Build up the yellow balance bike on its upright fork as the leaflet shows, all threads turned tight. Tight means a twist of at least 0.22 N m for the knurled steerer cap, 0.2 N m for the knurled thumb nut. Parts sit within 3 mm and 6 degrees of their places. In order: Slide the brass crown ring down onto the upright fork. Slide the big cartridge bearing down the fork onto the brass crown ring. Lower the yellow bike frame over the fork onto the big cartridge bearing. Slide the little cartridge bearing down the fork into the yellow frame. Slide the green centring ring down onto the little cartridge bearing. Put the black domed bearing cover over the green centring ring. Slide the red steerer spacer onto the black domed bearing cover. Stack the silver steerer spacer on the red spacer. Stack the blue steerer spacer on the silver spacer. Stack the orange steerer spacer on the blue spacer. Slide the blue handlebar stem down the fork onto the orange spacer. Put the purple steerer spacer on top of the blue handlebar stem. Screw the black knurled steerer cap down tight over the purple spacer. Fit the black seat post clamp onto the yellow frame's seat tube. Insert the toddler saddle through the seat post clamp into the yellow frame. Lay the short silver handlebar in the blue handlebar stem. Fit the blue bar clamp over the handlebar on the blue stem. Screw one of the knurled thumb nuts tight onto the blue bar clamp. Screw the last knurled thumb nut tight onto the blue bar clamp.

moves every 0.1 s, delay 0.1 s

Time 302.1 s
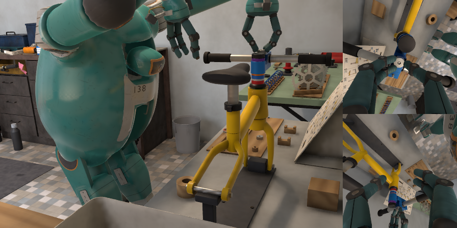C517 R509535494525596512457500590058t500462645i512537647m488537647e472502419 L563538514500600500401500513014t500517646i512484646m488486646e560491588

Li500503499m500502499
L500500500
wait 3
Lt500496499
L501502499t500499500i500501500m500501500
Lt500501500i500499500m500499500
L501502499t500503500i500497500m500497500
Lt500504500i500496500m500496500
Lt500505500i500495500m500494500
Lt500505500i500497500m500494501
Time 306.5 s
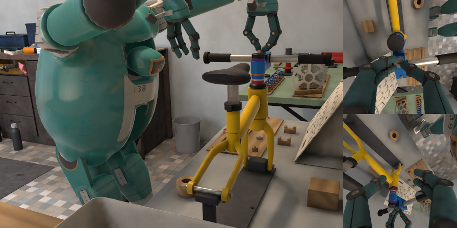C517 R509535494525596512457500590058t500462645i512537647m488537647e472502419 L563538514500600500423500564006t500509642i512486646m488486646e561494587

hold
hold
L500500500500500500500
hold
hold
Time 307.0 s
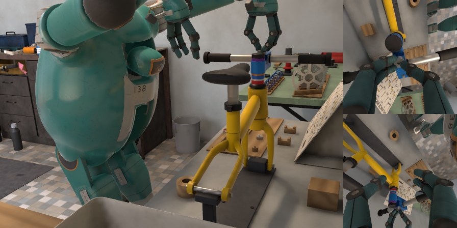C517 R509535493525596512457500590058t500462645i512537647m488537647e472502419 L563538514500600500428500569006t500509643i512486646m488486646e561494587

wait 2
Lt500479488i500520490m500520491
Lt500496498i500506497m500505497
Lt500512502i500493500m500493500
Lt500516503i500490501m500489501
Lt500518503i500488501m500488501
Lt500512502i500493501m500493501
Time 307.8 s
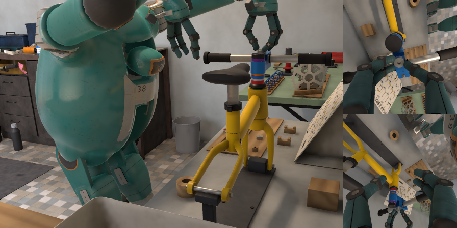C517 R509535494525596512457500590058t500462645i512537647m488537647e472502419 L563538514500600500428500569023t500520644i512480646m488480646e561494587

Lt500503500i500498500m500498500
L500499500t500499500
L500491501500501500500
L501481502500500500500t500498500i500501500m500502500
L503478512500491500500t500497499i500503499
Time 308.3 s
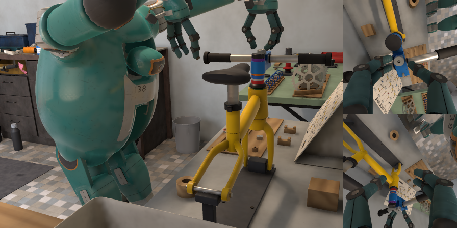C517 R509535494525596512457500590058t500462645i512537647m488537647e472502419 L563535515500600500429500570033t500526645i512476647m488476646e561494587

L505482524500481500500t500499500i500501500m500501500
L506487532500474500500t500496499i500503499m500502499
L507492535500469500500t500500501i500500501m500500501
L507503533500467501500
L505515528500468501500m500499501
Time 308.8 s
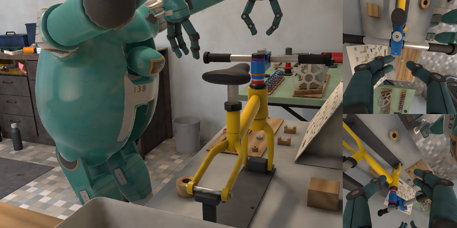C517 R509535494525596512457500590058t500462645i512537647m488537647e472502419 L567528529500600500406500533028t500523645i512478646m488478646e559489599

L505526523501468500500e494504526
L504533519501468500500
L504537518500468500500
L504539518500468501500
L503538518500468501500
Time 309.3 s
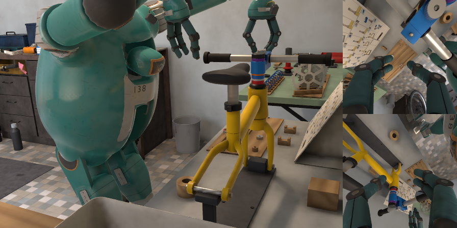C517 R509535493525596512457500590058t500462645i512537647m488537647e472502419 L570544541500600500404500473030t500524646i512477647m488477647e556493613

L503538517500468500500
L503538517500467500500
L504538518500467500500
L504538518500468500500
L504539517500468500500e496508510
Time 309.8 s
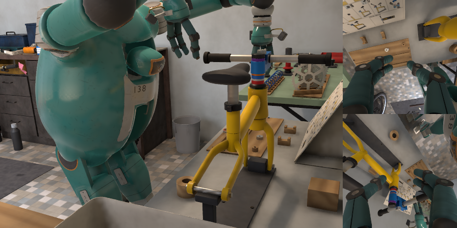C517 R509535493525596512457500590058t500462645i512537647m488537647e472502419 L572565551499600500437499422030t500524646i512477647m488477647e554500622

L503538517500468500500
L503537518500468500500
L504539518500467500500
L504538517500468500500
L504538518501468500500
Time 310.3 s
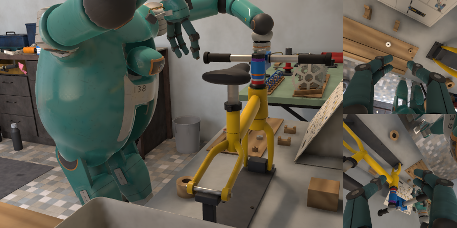C517 R509535494525596512457500590058t500462645i512537647m488537647e472502419 L575587560500600500493500400030t500524646i512477647m488477647e553506628

L504538518501467500500
L503539517500467500500
L503539517500468500500
L503538516500471500500e500512501
L503538513500475500500e502513498
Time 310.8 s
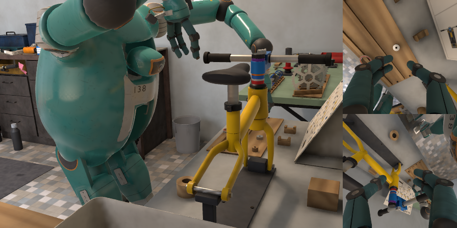C517 R509535494525596512457500590058t500462645i512537647m488537647e472502419 L577606569499600500547500412030t500524646i512477647m488477647e552514631

L502533508500484500500
L500528504500493500500
L501516501
hold
hold
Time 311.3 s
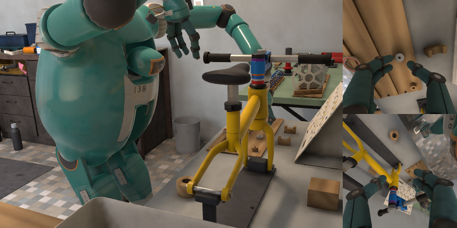C517 R509535494525596512457500590058t500462645i512537647m488537647e472502419 L578622573499600500568500427030t500524646i512477647m488477647e553520629

L500499500500500500500
hold
L500503500
L500511501
L501518501
L501518500
L500514500
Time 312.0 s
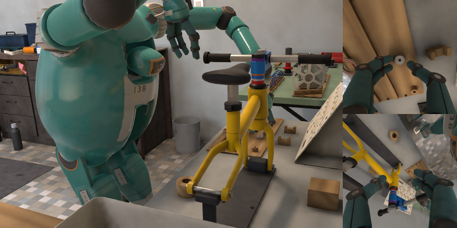C517 R509535494525596512457500590058t500462645i512537647m488537647e472502419 L578626574499600500568500427030t500524646i512477647m488477647e554523628

hold
L500502500
Lt500497500i500503500m500504500
Lt500494500i500506500m500506500
hold
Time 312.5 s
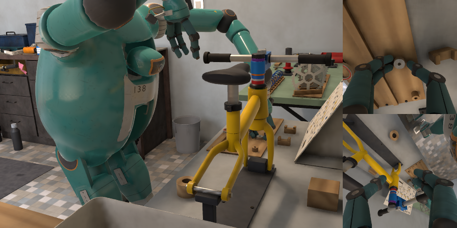C517 R509535494525596512457500590058t500462645i512537647m488537647e472502419 L578630574499600500568501427027t500523646i512478647m488478647e554525627

Lt500494500i500506500m500506500
Lt500494500i500506500m500506500
Lt500499500i500506500m500501500
Lt500496498i500503498m500504498
Lt500488495i500509496m500510496
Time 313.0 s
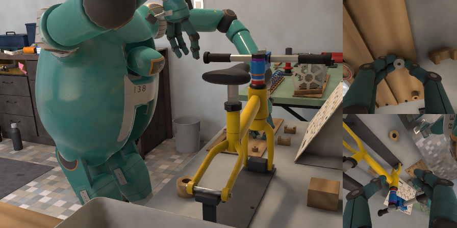C517 R509535494525596512457500590058t500462645i512537647m488537647e472502419 L578630574499600500568501427018t500518647i512483648m488483648e554525627

Lt500479491i500514494m500516494
Lt500477489i500516493m500517493
Lm500517493
Lt500479490
Li500516494m500518493
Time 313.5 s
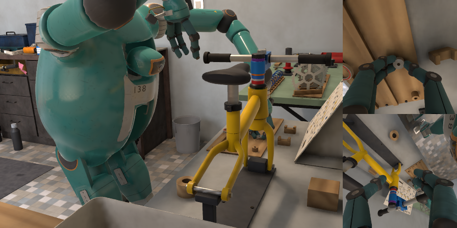C517 R509535494525596512457500590058t500462645i512537647m488537647e472502419 L578630574499600500568500427014t500516645i512484646m488484647e554525627

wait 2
L500488500
L500475499500498500500
L500463495500492500500
L498456490500485500500
L498450485500477500500e498476502
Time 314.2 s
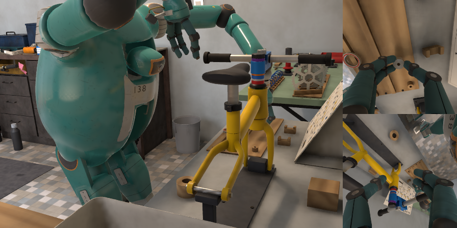C517 R509535494525596512457500590058t500462645i512537647m488537647e472502419 L578618572500600500574500433014t500516645i512484646m488484647e553520630

L497448482501471501500e500476498
L498445479501468501500
L497446479500468501500
L497446479500468501500
L498446479501468500500
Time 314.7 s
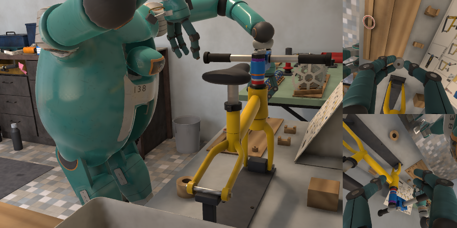C517 R509535493525596512457500590058t500462645i512537647m488537647e472502419 L576588561500600500598500482014t500516645i512484646m488484647e552508629

L498447479501468500500
L497446479500467501500e503480488
L497446480500468501500e503479486
L498446479500468500500e504480482
L498446479500467500500e504480480
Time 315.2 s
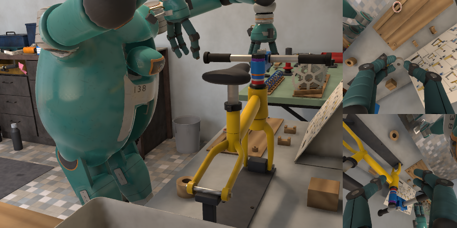C517 R509535494525596512457500590058t500462645i512537647m488537647e472502419 L574558550500600500591500542014t500516645i512484646m488484647e554498623

L497448479501468501500
L497451476501468501500
L497457471500468500500
L496473465500470500500
L495489462500473500500
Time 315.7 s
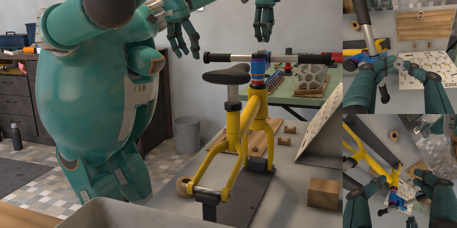C517 R509535494525596512457500590058t500462645i512537647m488537647e471502419 L572532536500600500550500587014t500516645i512484646m488484647e555487610

L496503470500481500500
L498510481500489500500
L499509492
hold
L500500500
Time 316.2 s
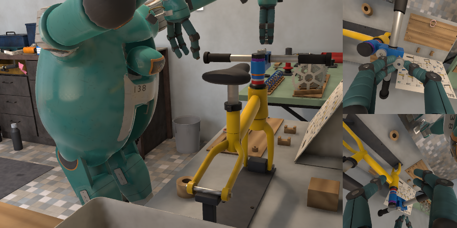C517 R509535494525596512457500590058t500462645i512537647m488537647e471502419 L570534524500600500527500596014t500516645i512484646m488484647e558486597

hold
L500501500
L499505500
L498509501
L498509501
L499507500
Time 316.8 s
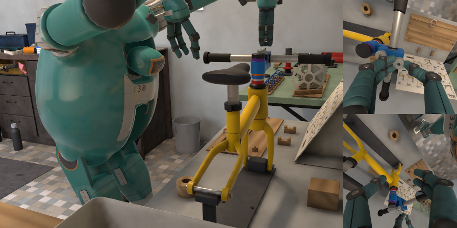C517 R509535494525596512457500590058t500462645i512537647m488537647e471502419 L569536525500600500528500596014t500516645i512484646m488484647e558487598

L500506500
L500505500
L500504500
hold
hold
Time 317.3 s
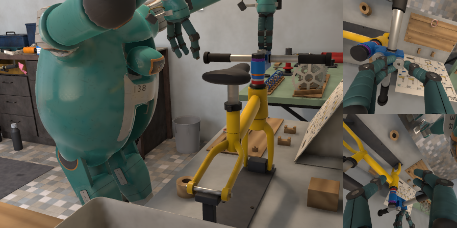C517 R509535494525596512457500590058t500462645i512537647m488537647e471502419 L569538525500600500528500596014t500516645i512484646m488485647e558488598

L500501499500512500500
L501501499500527500500
L501501498500541500500e501501498
L501500498500550500500
L501500498500554500500
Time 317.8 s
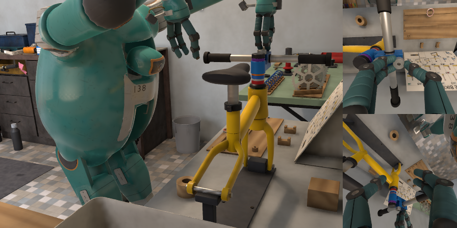C517 R509535494525596512457500590058t500462645i512537647m488537647e471502419 L569539525500600500552500585014t500516645i512484646m488485647e558489598

L501501498499556500500
L501501498499556499500
L500500498500556499500
L500501497500555499500
L500501497500555500500
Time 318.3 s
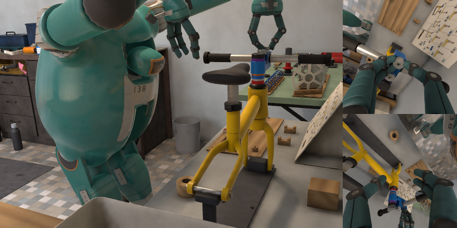C517 R509535494525596512457500590058t500462645i512537647m488537647e472502419 L569539524500600500599500490014t500516645i512484646m488485647e560493597

L500500498499555500500e501503498
L500501498499555500500
L499501498499556499500
L499501498499556499500
L499501498500555499500t500480491i500517493
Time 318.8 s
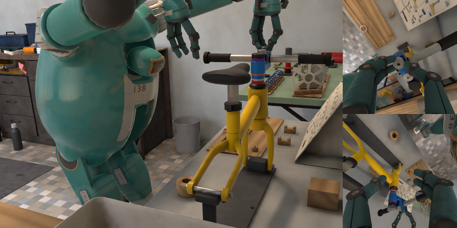C517 R509535494525596512457500590058t500462645i512537647m488537647e471502419 L569539524499600500541500409014t500516645i512484647m488485647e561495596

L499500498500555499500
L499501499499555500500
L499501499499555500500e501503501
L499501499499555500500
L499501499499555500500e499496502
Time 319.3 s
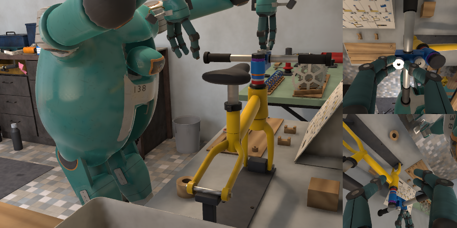C517 R509535494525596512457500590058t500462645i512537647m488537647e472502419 L568539524500600500442500418014t500516645i512484646m488485647e562498596

L500501500499555500500
L500501500499555500500
L500501500500555500500e501504500
L500501500500555500500e499497501
L500501500499556500500e498494502
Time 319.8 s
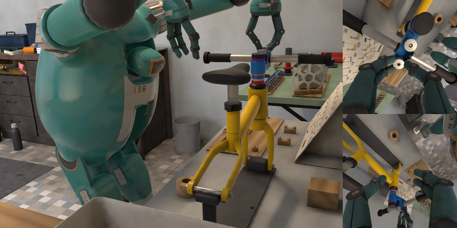C517 R509535494525596512457500590058t500462645i512537647m488537647e472502419 L568539524500600500400500508014t500516645i512484646m488485647e562499596

L501501500499555500500t500484493i500512495m500513495
L501501500500555500500t500495498i500504499m500505499
L501501500500551500500t500501500i500499500m500499500
L501501499500532500500t500502500i500498500m500498500
L500501500500512500500t500502500i500497500m500496500
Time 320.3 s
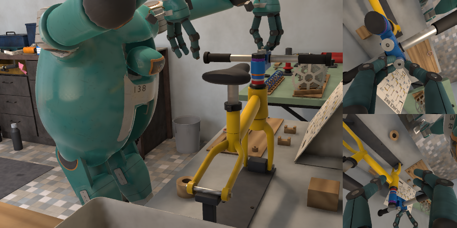C517 R509535493525596512457500590058t500462645i512537647m488537647e471502419 L569539525500600500454500589016t500518646i512484646m488485647e562499596

Lt500503500i500495500m500495500
L500500500i500496500
L500499500500499500500i500498500m500497500
L500497499500489500500
L500495499500476500500t500501500
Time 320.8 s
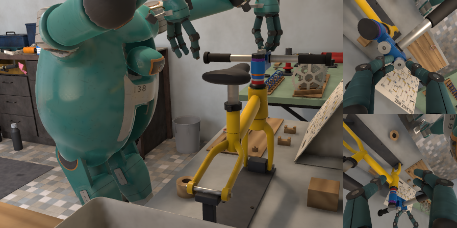C517 R509535493525596512457500590058t500462645i512537647m488537647e472502419 L569539525500600500464500593025t500521646i512479646m488479647e562500596

L500496499500462500500e498491500
L500498499500452500500e498491500
L500498499500447500500
L500499500500445501500
L500499500500445501500i500499500
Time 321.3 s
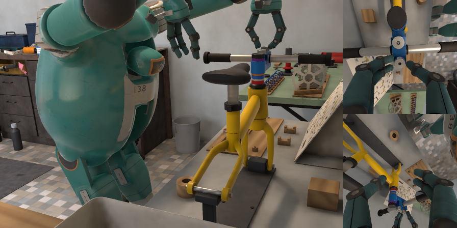C517 R509535494525596512457500590058t500462645i512537647m488537647e472502419 L569537524500600500411500545027t500522646i512479646m488478647e561496596

L500500499501444500500e498492500
L500500499501445500500
L500500499500445500500
L500500499500445500500
L501500499500445500500
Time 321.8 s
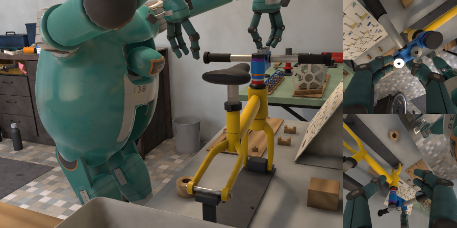C517 R509535493525596512457500590058t500462645i512537647m488537647e472502419 L569537524500600500417500445027t500522646i512478646m488478647e560493596

L501500499500444500500e497491500
L501500500500444501500
L501500500500445501500
L501501501501445500500
L501500501501444500500
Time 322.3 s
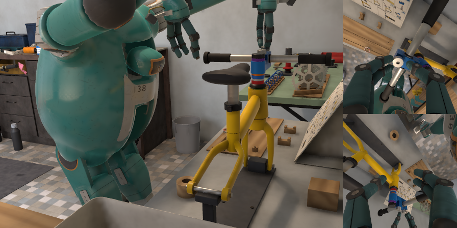C517 R509535493525596512457500590058t500462645i512537647m488537647e472502419 L569537523499600500495500400027t500522646i512478646m488478647e559490597

L500499500500445500500e497492501
L500500500500445500500
L501500501500445500500
L501500501500445500500
L500501501501445501500e496490500
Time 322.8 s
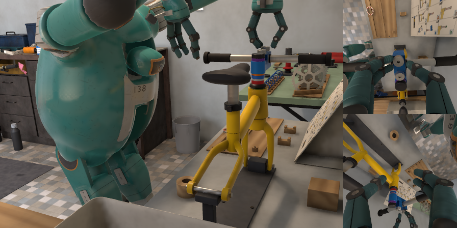C517 R509535494525596512457500590058t500462645i512537647m488537647e472502419 L569537524500600500589500455027t500522646i512478646m488478647e558486597

L499501501501444501500
L500500500500445500500
L499501501500445500500
L499501501500445500500t500497500i500502500m500503500
L500501501501444500500t500494500i500505500m500506500
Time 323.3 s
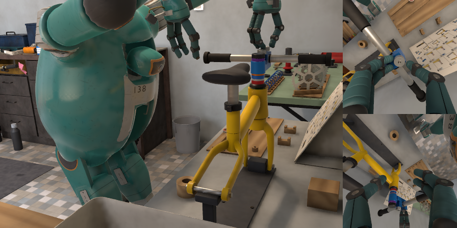C517 R509535494525596512457500590058t500462645i512537647m488537647e472502419 L569537524500600500584500554027t500522646i512478646m488478647e556482598

L500501500501446501500
L499501500500464500500t500494500i500505500m500506500
L499501500500486500500t500499500i500505500m500505500
L499500500500497500500t500497499i500501500m500502500
Lt500492497i500504498m500505498
